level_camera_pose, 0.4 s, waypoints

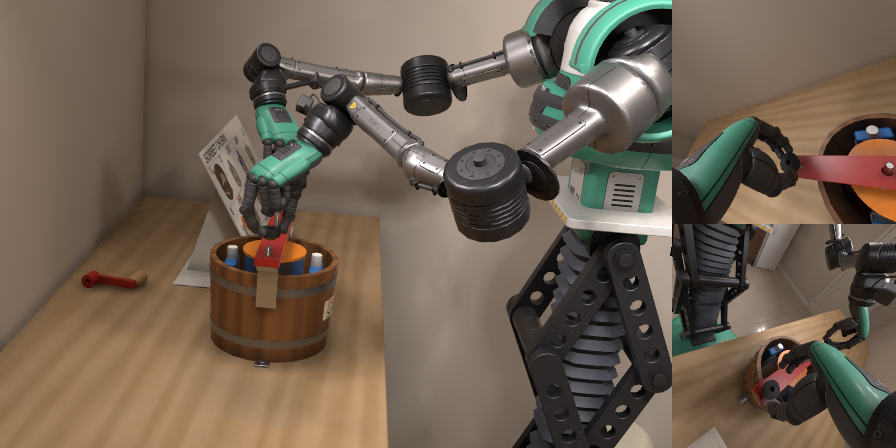R -55 402 1545, 0 100 0, 46 0 -89, 52, tips 14 14 125, 24 80 125, 7 81 125, -10 40 66, -21 39 60. L -67 407 1300, 0 100 0, 89 0 46, 23, tips 15 -24 124, 24 -63 125, 6 -62 125, -10 -43 56, -22 -42 51. Base. Camera 645, 2 29 96, 100 -8 0
R486600636500600500546500411052t500500500i500500500m500500500r500500500l500500500 L483602575500600500589500546023t500500500i500500500m500500500r500500500l500500500 B500500500

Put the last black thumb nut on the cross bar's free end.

L484603575499600500589501546008t502484496i498510497m499507497
